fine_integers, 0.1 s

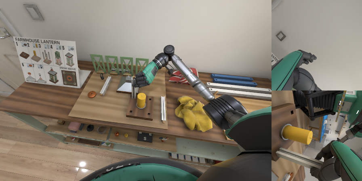R 470 -117 169, 32 78 -54, -93 37 -2, 7, tips 15 32 124, 15 62 125, 7 45 63, -10 43 55, -22 42 51. L 464 295 599, 22 -97 2, -97 -22 -8, 96, tips 15 12 123, 21 -106 124, 4 -106 125, -13 -107 122, -28 -104 102. Base. Head -15 49. Camera 87 -20 578, 62 -17 -77, -25 -97 1
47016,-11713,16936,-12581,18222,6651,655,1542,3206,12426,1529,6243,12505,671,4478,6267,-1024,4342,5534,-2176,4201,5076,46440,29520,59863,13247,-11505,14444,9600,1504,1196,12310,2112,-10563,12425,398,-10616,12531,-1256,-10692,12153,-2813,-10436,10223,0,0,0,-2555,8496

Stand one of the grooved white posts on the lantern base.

47031,-11709,16603,-12587,18224,6648,0,1684,4712,11962,1706,4929,12102,669,4486,6293,-1048,4323,5532,-2170,4191,5050,46436,29523,59864,13246,-11506,14445,9600,1503,1195,12310,2112,-10563,12425,398,-10616,12531,-1257,-10692,12153,-2814,-10436,10223,1,2,0,-2554,8492
